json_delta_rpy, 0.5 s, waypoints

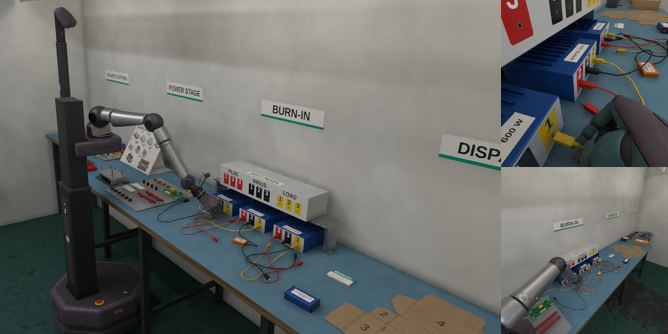R 434 -605 30, 58 1 -82, 2 -100 0, 0, tips 15 37 125, 16 56 126, 7 43 74, -10 40 66, -21 39 59. Base. Camera -795 -2111 887, 66 69 -29, 74 -68 5

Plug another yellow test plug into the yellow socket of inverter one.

{"arm": {"position": {"x": 0.2, "y": 0.3, "z": -1.0}, "rotation": {"roll": 0.0, "pitch": 0.1, "yaw": 0.1}, "thumb": {"thumb_x": 2.1, "thumb_y": 23.4, "thumb_z": -9.2}, "index": {"index_x": 5.1, "index_y": -24.6, "index_z": -10.3}, "middle": {"middle_x": 0.0, "middle_y": 0.1, "middle_z": -4.1}, "ring": {"ring_x": 0.0, "ring_y": 0.0, "ring_z": -4.1}, "little": {"little_x": 0.5, "little_y": 0.0, "little_z": -3.0}}, "base": {"forward": 0.2, "left": 0.0, "turn_left": 0.0}}
